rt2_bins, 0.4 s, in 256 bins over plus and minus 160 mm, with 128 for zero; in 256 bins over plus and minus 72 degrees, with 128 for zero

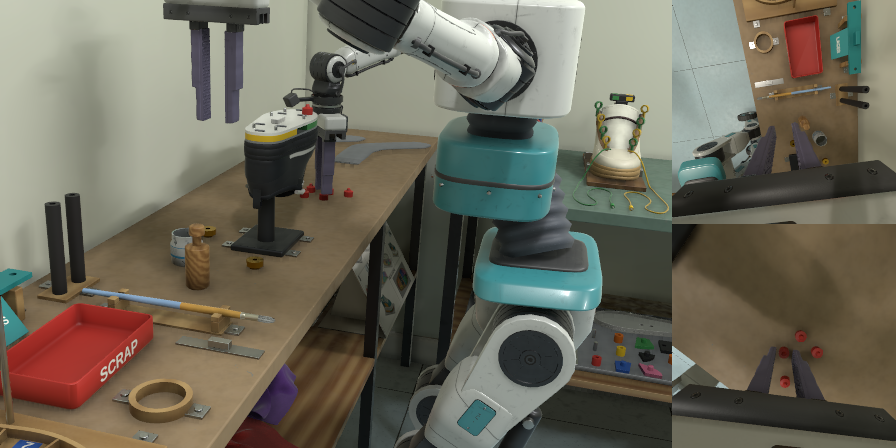R 418 -242 30, 0 0 -100, 57 -82 0, 29. L 396 363 296, 0 0 -100, 100 0 0, 30. Base. Camera -19 1282 485, 24 -91 -32, -96 -27 4

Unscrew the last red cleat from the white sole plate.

0 128 132 204 128 128 84 196 128 128 128 128 128 128 195 128 128 128
